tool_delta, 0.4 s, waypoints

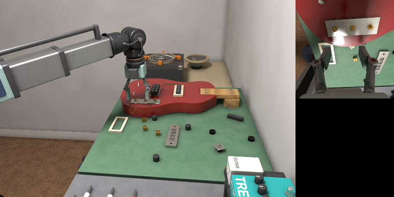R -61 432 911, 1 100 0, 99 -1 -17, 62. Base. Camera 526, -2 44 90, 100 5 0

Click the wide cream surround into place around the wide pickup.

R437437532501500498500 B500500500
